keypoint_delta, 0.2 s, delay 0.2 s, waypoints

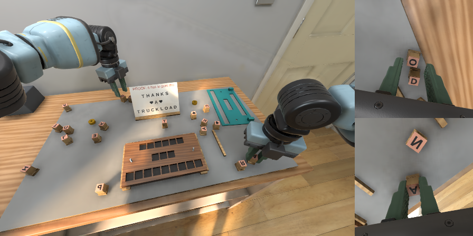R 229 362 177, 0 100 0, 94 0 -33, 17. L -250 338 478, 0 100 -1, 40 1 91, 34. Base. Head 0 47. Camera 1223, 0 73 68, 100 0 0

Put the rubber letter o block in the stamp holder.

R498475500516500494484500506 L500499499499500502500501501 B500500500 E500500
